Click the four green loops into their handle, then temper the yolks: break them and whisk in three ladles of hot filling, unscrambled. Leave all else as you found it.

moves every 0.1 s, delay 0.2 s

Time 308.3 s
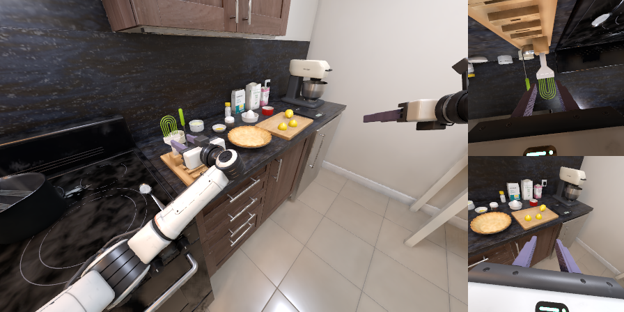C534 R618549376495547588600500506050e637536246 L452568374431514571429500430050e446585279 E494535

hold
hold
hold
hold
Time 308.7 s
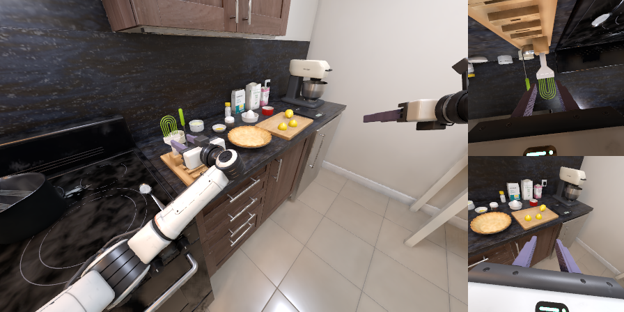C534 R618549376495547588600500506050e637536246 L452568374431514571429500430050e446585279 E494535

hold
hold
hold
hold
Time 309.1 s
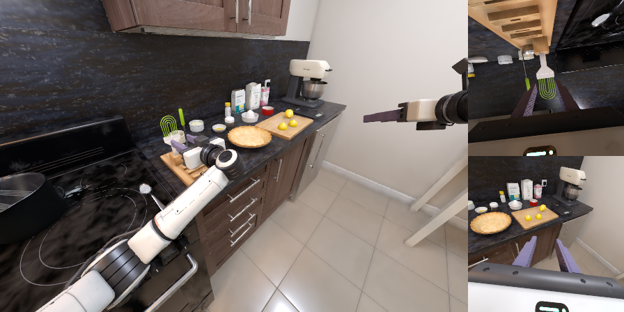C534 R618549376495547588600500506050e637536246 L452568374431514571429500430050e446585279 E494535

done
